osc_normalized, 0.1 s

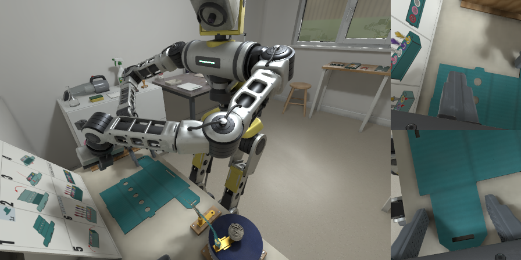R 349 -153 795, 0 44 -90, 100 0 0, 72. L 525 -81 913, 5 -51 -86, -100 1 -7, 0. Base. Camera 601 463 1294, -58 -64 -50, -72 69 -4

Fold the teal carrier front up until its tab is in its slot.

[0.004, 0.001, -0.008, 0.021, -0.003, -0.001, 0.10, 0.026, 0.001, -0.022, 0.005, -0.020, 0.014, 1.00, 0.000, 0.000, 0.000]
